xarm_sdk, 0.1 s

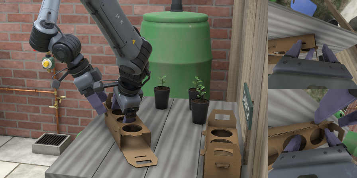R 64 -76 37, -3 50 -87, -7 86 50, 83. L 17 -29 70, 49 -3 -87, 34 93 16, 72. Base. Camera -243 -1081 439, 31 91 -28, 94 -33 0
right.set_servo_cartesian([63.6, -76.4, 37.3, 150.2, 0.3, -175.6])
right.set_gripper_position(750)
left.set_servo_cartesian([16.7, -28.5, 70.1, 169.8, 27.6, 155.3])
left.set_gripper_position(653)
base.move(0.0, 0.0, 0.0)

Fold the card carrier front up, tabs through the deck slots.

right.set_servo_cartesian([62.9, -75.1, 30.0, 149.8, 0.2, -175.5])
right.set_gripper_position(757)
left.set_servo_cartesian([26.2, -28.8, 71.2, 169.9, 28.2, 155.6])
left.set_gripper_position(652)
base.move(0.1, 0.0, 0.0)
